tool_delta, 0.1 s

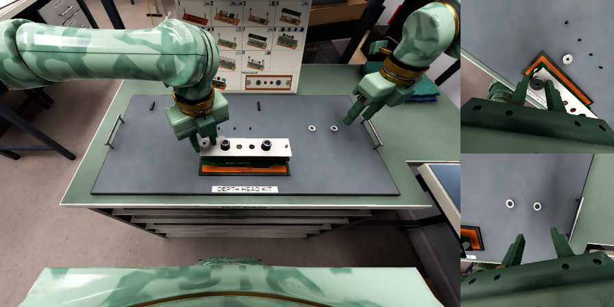R 333 341 324, -1 100 0, 95 1 32, 50. L -61 348 246, 0 100 -1, 87 0 50, 32. Base. Head 0 58. Camera 452, 0 85 53, 100 0 0

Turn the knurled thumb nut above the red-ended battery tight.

R500500500 L500500500500500448500 E500499
